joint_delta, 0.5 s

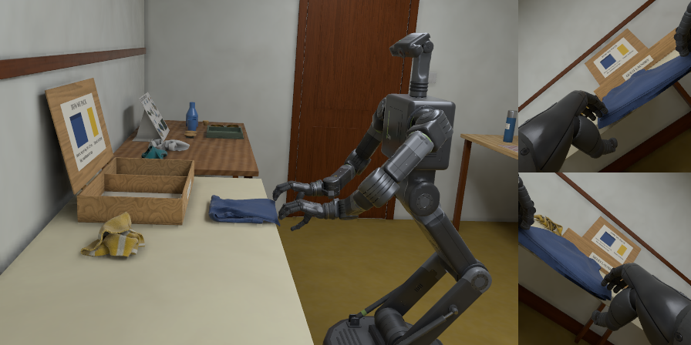R joints 14 37 -59 108 -55 -51 93, 464 -123 821, 70 7 -71, 71 7 70, 50, tips 15 14 124, 21 79 126, 4 79 125, -13 80 122, -28 82 109. L joints 56 36 -113 107 -41 -80 117, 466 102 820, 70 -8 -71, -71 8 -71, 50, tips 15 -15 124, 21 -79 125, 4 -79 125, -13 -80 122, -28 -82 109. Torso joints 324. Base. Camera 730 1899 1447, -8 -97 -24, -100 7 5

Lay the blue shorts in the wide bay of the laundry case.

R515491506481512513496499t500500500i500500500r500500500l500500500 L506497509481508520503499t500500500i500500500m500500500r500500500l500500500 B500500500
